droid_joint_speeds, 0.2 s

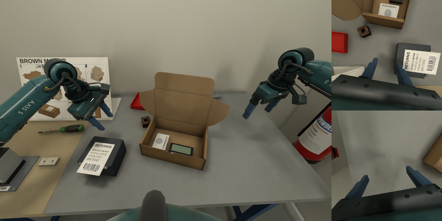R joints 71 63 -63 89 -98 95 7, 494 -389 994, 7 4 -100, -29 96 2, 104. L joints 57 41 -45 100 -105 100 -64, 491 191 990, 9 -25 -96, -93 33 -17, 50. Torso joints 418. Base. Head -4 41. Camera 114 -6 1354, 75 -5 -66, -7 -100 0

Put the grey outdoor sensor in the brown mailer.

[-0.04, -0.19, 0.04, -0.80, -0.15, -0.60, 0.15, 0.05, 0.00, 0.00, 0.00, 0.00, 0.00, 0.00, 0.00, 0.54, 0.000, 0.000, 0.000, 0.00, 0.00, 0.00]
